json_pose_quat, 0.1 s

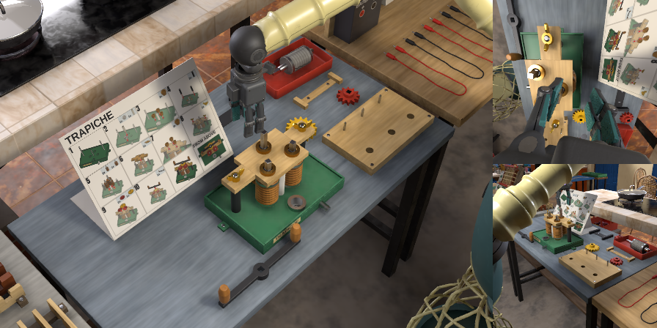R 753 190 224, 1 1 -100, 91 -41 0, 52. Base. Camera 43 1128 1407, 40 -52 -75, -80 -60 0
{"arm": {"position": [0.753, 0.190, 0.224], "rotation": [0.003, -0.838, -0.545, -0.007], "gripper": 0.052}, "base": [0.000, 0.000, 0.000]}

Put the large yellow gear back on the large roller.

{"arm": {"position": [0.765, 0.142, 0.219], "rotation": [-0.001, -0.824, -0.567, -0.003]}}
